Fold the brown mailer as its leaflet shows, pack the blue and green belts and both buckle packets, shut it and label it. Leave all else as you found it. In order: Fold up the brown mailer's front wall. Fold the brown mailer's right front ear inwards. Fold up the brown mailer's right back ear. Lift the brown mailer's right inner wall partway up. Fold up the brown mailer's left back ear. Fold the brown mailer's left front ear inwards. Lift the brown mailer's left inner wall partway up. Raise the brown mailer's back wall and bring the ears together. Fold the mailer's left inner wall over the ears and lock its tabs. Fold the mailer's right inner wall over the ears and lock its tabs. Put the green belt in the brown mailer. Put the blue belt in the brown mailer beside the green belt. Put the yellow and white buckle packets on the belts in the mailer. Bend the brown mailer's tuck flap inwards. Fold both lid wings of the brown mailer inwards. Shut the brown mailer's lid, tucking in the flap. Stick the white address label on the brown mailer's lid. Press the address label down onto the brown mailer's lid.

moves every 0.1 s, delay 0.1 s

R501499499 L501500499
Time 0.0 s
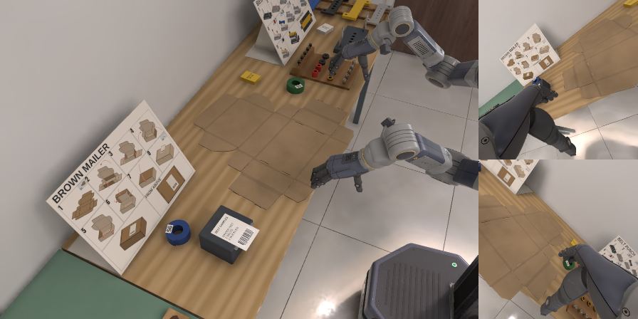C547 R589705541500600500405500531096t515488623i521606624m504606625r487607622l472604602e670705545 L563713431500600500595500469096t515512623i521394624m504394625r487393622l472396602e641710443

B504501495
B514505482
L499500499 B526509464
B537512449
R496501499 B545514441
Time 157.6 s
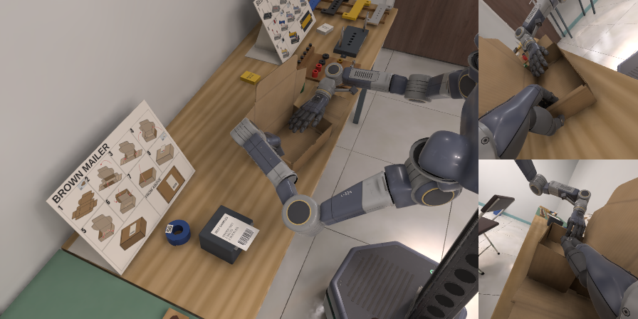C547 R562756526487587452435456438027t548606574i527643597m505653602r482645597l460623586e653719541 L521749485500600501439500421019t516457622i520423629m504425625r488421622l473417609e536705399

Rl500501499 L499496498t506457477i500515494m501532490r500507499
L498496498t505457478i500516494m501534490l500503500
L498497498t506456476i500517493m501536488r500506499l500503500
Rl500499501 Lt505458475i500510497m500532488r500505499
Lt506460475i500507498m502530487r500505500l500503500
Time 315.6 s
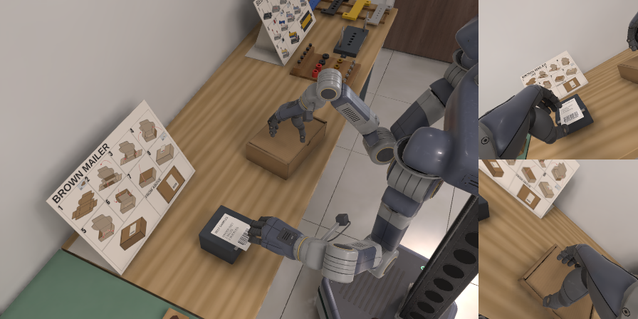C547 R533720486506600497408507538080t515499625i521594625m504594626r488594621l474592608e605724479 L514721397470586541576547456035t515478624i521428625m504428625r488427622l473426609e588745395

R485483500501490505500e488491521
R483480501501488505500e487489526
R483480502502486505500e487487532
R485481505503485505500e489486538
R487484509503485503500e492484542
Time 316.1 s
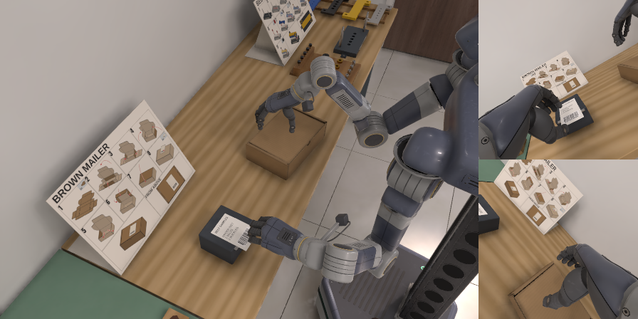C547 R523710487498600501401497514080t515499625i521594625m504594626r488595621l474592608e599718495 L514721397470586541576547456035t515478624i521428625m504428625r488427622l473426609e588745394

R489488514503485501500e495481546
R493494520504486499500e500481549
R498501525504487497500e505480551 L501500500
R503507530503489495500e510479552
R508512535502492493500e515478550
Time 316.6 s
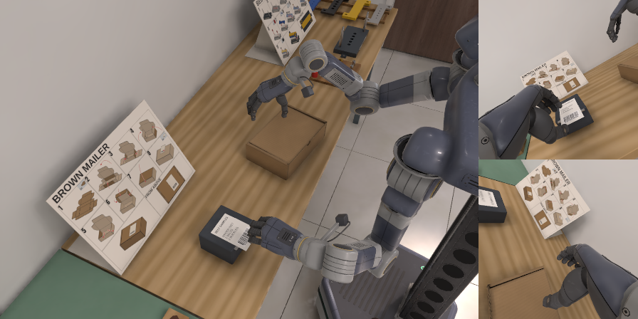C547 R519708497499600508400500490080t515499625i521594625m504594626r488595621l474592608e598709516 L514721397470586541576547456035t515478624i521428625m504428625r488427622l473426609e588745395

R512516539501495491500e519478546
R515518541499497491500e522478542
R518518542498499491500e524481537
R520516540497501491500e523482531
R520514535497502492500e521484525
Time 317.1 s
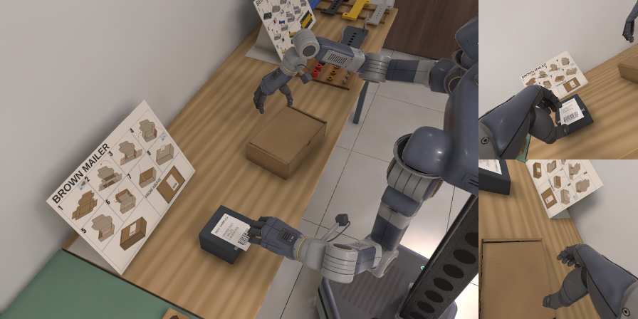C547 R528718521518598508403519484080t515499625i521594625m504594626r488595621l474592608e612695544 L514721397470586541576547456035t515478624i521428625m504428625r488427622l473426609e588745395

R518512530498502494500e519486520
R515510523498502495500e514489514
R510506515498502497500e510493509
R506502508e505498504
Re501499501
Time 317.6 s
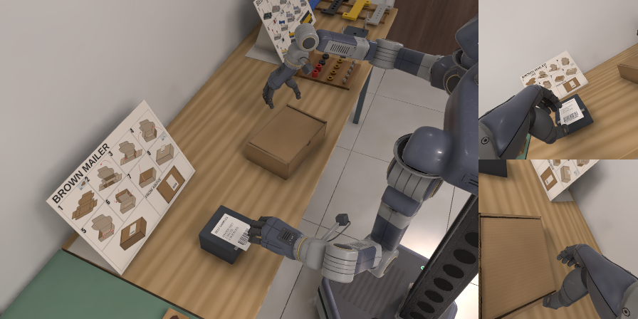C547 R535723532525597503404526486080t515499625i521594625m504594626r488595621l474592608e619690551 L514721397470586541576547456035t515478624i521428625m504428625r488427622l473426609e588745395

hold
hold
hold
L498510502503500505500i500501500r500504500l500503500
L495522504506501510500t501492499i500503500m500502500
L494531506507501513500t500497500m500503500r500503500l500503500
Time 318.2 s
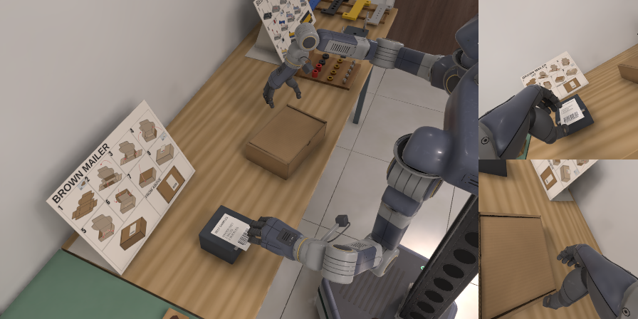C547 R535723532525597504404526486080t515499625i521594625m504594626r488595621l474592608e619690551 L514723397468584543575550457035t515478624i521428625m504428625r488428622l473426609e590745397

L492533507508500515500t500493499i500503500m500502500
L489529508507500514500t501483496i500509498m500505499
L485521509505500510500t500497500i500502500m500501500
L484512510503500506500t500506501i500499500
L486505509502500503500i500496501
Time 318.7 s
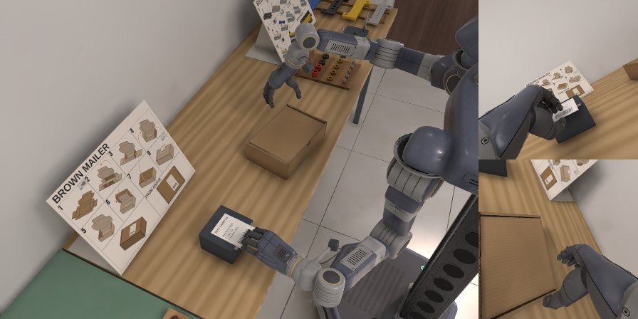C547 R535723533525597504404526486080t515499625i521594625m504594626r488595621l474592608e619690551 L506738403449567554559573465017t516465623i521435624m504433625r488431622l473429609e602745408

L492501505
hold
hold
hold
hold
Lt500496500i500503500m500504500r500504500l500504500
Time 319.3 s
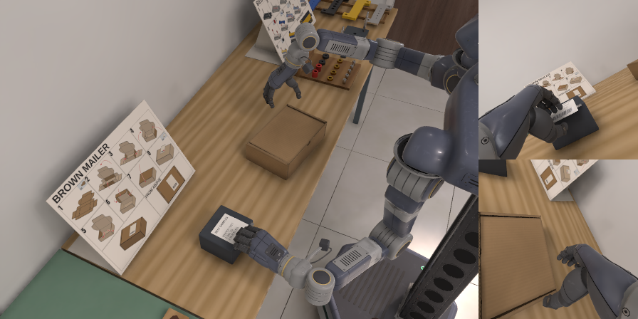C547 R535723532525597504404526486080t515499625i521594625m504594626r488595621l474592608e619690551 L503739405448566555558574466028t515475624i521432625m504432625r488431622l473429609e601746408

Li500504500r500505500l500505500
Lt500496500i500504500m500504500r500505500l500505500
Lt500496500i500504500m500504500r500505500l500505500
Li500504500m500504500r500505500l500505500
Lt499497500i500504500m500505500r500505500l500505500
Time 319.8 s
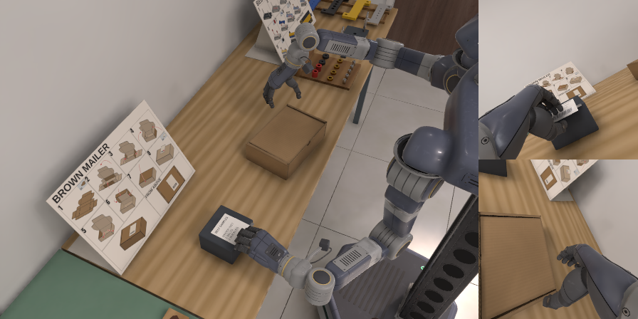C547 R535723532525597504404526486080t515499625i521594625m504594626r488595621l474592608e619690551 L503739405448566555558574466016t516469624i521438625m504438625r488439622l473437609e601746408

Lt499497500i500504500m500505500r500505500l500505500
Lt500497500i500504500m500505500r500505500l500505500
Lt500496500i500504500m500499500r500501500l500505500
Lt500496500i500505500l500505500
Lt500495500i500505500r500499499l500504500
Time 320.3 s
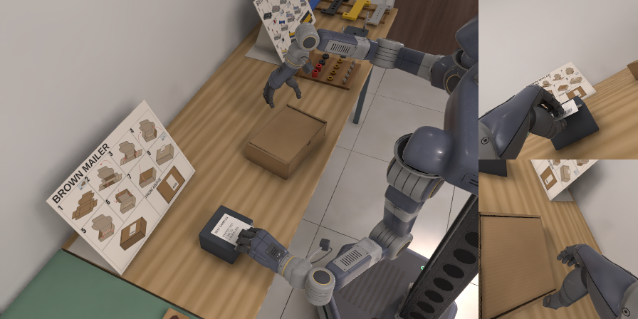C547 R535723532525597504404526486080t515499625i521594625m504594626r488595621l474592608e619690551 L503739405448566555558574466009t515466624i521444625m504440626r488441622l473444609e601746408

Lt501500500i500505500l500503500
Lt500497499i500501499m500501499r500501499l500501500
Lt501493497i500503498m500503499
Lt501490497l500499500
Lt501492498
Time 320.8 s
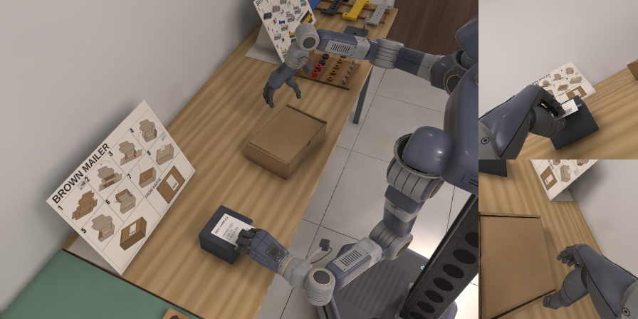C547 R535723532525597504404526486080t515499625i521594625m504594626r488595621l474592608e619690551 L503739405448566555558574466006t515463623i521445625m504440625r488441621l473447609e601746408

Lt500495499i500504499
Lm500503499
L501501500500500500500t500497499
hold
hold
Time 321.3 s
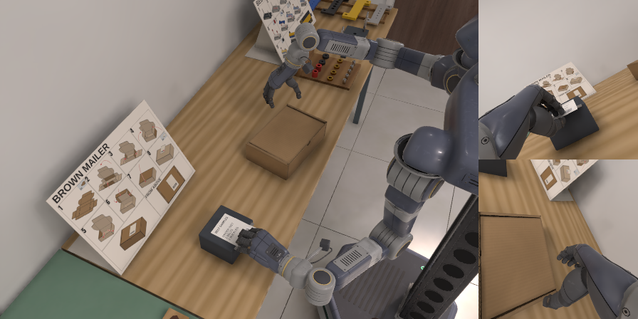C547 R535723533525597504404526486080t515499625i521594625m504594626r488595621l474592608e619690551 L503739405448565555558574466005t515463623i521445625m504441625r488442621l473446609e601746408

hold
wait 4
L501489500499500499500i499505498
L502477499498500497500
L502465499497500494500l500501500
L501456500496500492500t500499500i500502499m500499500
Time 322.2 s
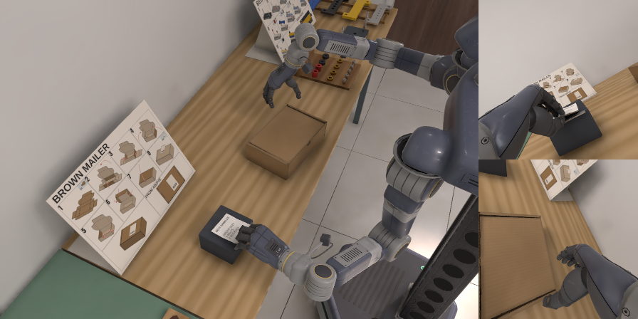C547 R535723533525597504404526486080t515499625i521594625m504594626r488595621l474592608e619690551 L503730405451569553561570464000t515460623i520449624m504443624r488442621l473446609e598746405

L500452505495500491500t500501501i500500501r500499500e472499469
L501453512494500490500
L507463528494500489500t501499500
L513475545496500490500m500501501l500501500
L517485555497500492500
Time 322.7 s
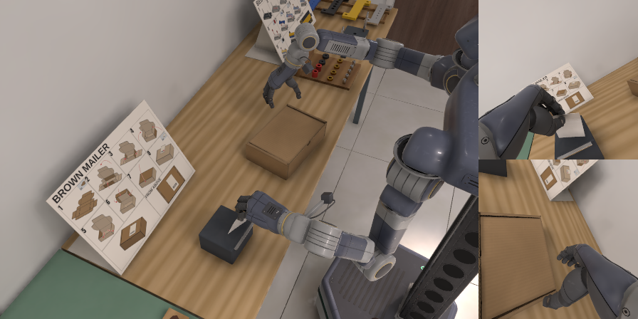C547 R535723532525597504404526486080t515499625i521594625m504594626r488595621l474592608e619690551 L506710416466583544573553457001t515461623i520448625m504442625r488441621l473447609e584744391

L519491558497500493500
L520494559497500494500t500497499i500502499
L519495558498500494500m500501499
L519496558499500495500t500496499
L519498558t501495499i500503499e480495508
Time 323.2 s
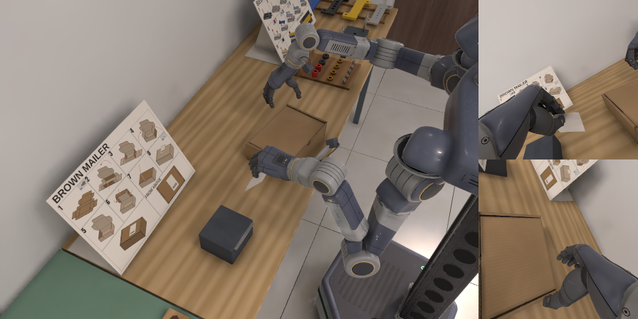C547 R535723532525597504404526486080t515499625i521594625m504594626r488595621l474592608e619690551 L517707449477589539579541454000t515460623i520448625m504443625r488441621l473448609e574742394

L520500557502500500500m500501500e487497511
L521501557504500502500e493499515
L521503557505500504500l500501500
L521505556506500507500i500504499
L521506556507500508500
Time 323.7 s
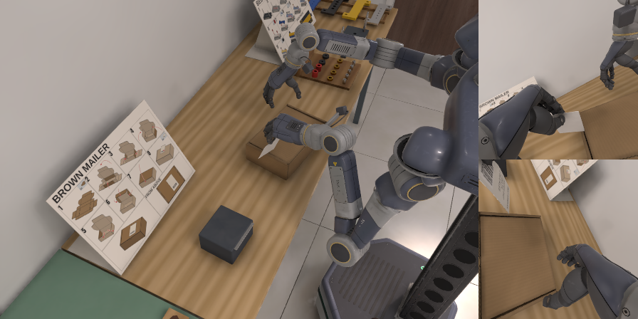C547 R535723533525597504404526486080t515499625i521594625m504594626r488595621l474592608e619690551 L528709481472585545576548457000t515459623i521448625m504443625r488441621l473448609e571742402

L521507555508500509500m500502500
L519507553508500509500m500502499
L518506550507500509500e493497514
L515505540506500507500i500504498l500501500e490495513
L511503527505500505500t500495499m500501500
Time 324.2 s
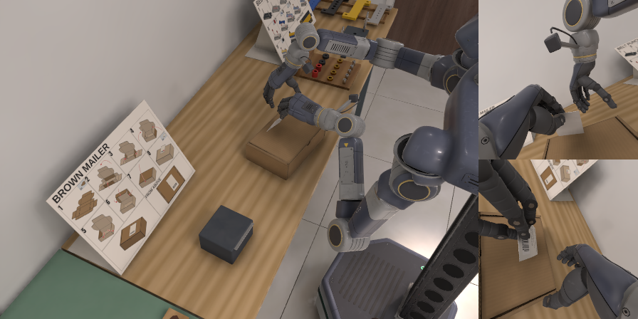C547 R535723533525597504404526486080t515499625i521594625m504594626r488595621l474592608e619690551 L538712509460573555568564464000t515460624i521448625m504444625r488441621l473449609e571741410

L506501513t500496499
L502499503501500501500t500497499i499503499
L500499499
hold
hold
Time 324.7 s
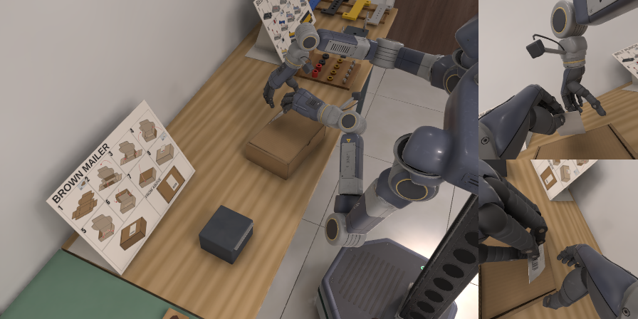C547 R535723533525597504404526486080t515499625i521594625m504594626r488595621l474592608e619690551 L539712513458571557566567466000t515460624i521448625m504445625r488441621l473450609e570741412

hold
L500500498
L499500498
hold
L500499498
hold
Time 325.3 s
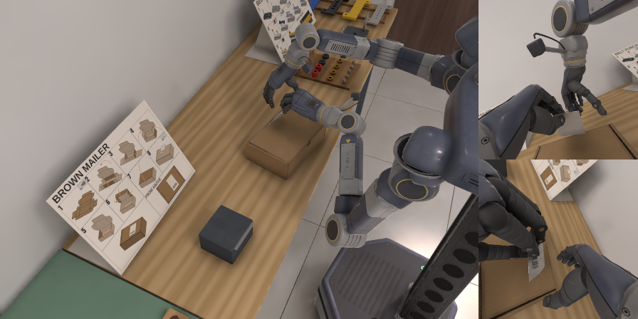C547 R535723533525597504404526486080t515499625i521594625m504594626r488595621l474592608e619690551 L539712513458571557566566466000t515460624i521448625m504445625r488441621l473450609e570741411

hold
L501500499504498497500
L501501498507497495500
L501501497509496494500
L501500497509496494500
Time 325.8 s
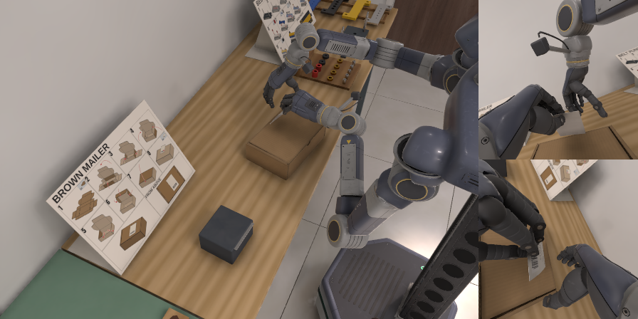C547 R535723533525597504404526486080t515499625i521594625m504594626r488595621l474592608e619690551 L539713512460569560571565472000t515460624i521448625m504445625r488441621l473450609e573742410

L501500498
hold
hold
L500508499
L501516499
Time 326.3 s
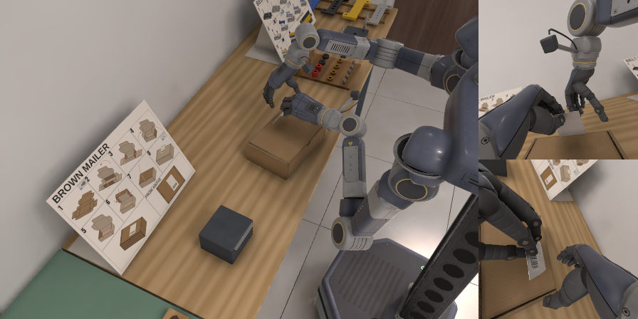C547 R535723533525597504404526486080t515499625i521594625m504594626r488595621l474592608e619690551 L539713512461567564574564478000t515460624i521448625m504445625r488441621l473450609e576743409

L506516496
L510513492
L512513490500499499500
L512515491499500498500
L511517492
